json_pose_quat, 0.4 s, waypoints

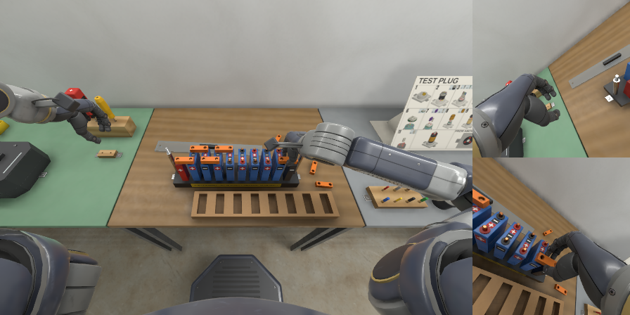R 434 -167 164, 1 -1 -100, 100 -5 1, 17, tips 15 30 125, 24 62 125, 6 62 126, -10 43 56, -22 42 51. L 450 382 262, 0 0 -100, -100 0 0, 29, tips 14 -25 124, 24 -69 125, 6 -69 125, -10 -40 66, -21 -39 60. Base. Head 0 54. Camera 106 1 628, 58 0 -81, 0 -100 0
{"right": {"position": [0.434, -0.167, 0.164], "rotation": [0.005, 0.723, 0.691, 0.000], "gripper": 0.017, "thumb": [0.015, 0.030, 0.125], "index": [0.024, 0.062, 0.125], "middle": [0.006, 0.062, 0.126], "ring": [-0.010, 0.043, 0.056], "little": [-0.022, 0.042, 0.051]}, "left": {"position": [0.450, 0.382, 0.262], "rotation": [0.002, 0.707, -0.707, -0.001], "gripper": 0.029, "thumb": [0.014, -0.025, 0.124], "index": [0.024, -0.069, 0.125], "middle": [0.006, -0.069, 0.125], "ring": [-0.010, -0.040, 0.066], "little": [-0.021, -0.039, 0.060]}, "base": [0.000, 0.000, 0.000], "head": [-0.001, 0.949]}

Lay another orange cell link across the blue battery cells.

{"right": {"position": [0.434, -0.167, 0.199], "rotation": [0.005, 0.719, 0.695, 0.000], "gripper": 0.045, "thumb": [0.015, 0.013, 0.125], "index": [0.024, 0.080, 0.125], "middle": [0.006, 0.080, 0.125], "ring": [-0.010, 0.042, 0.059], "little": [-0.022, 0.041, 0.055]}, "left": {"position": [0.450, 0.382, 0.263], "rotation": [0.004, 0.704, -0.711, 0.000], "thumb": [0.015, -0.024, 0.124]}, "head": [0.006, 0.948]}
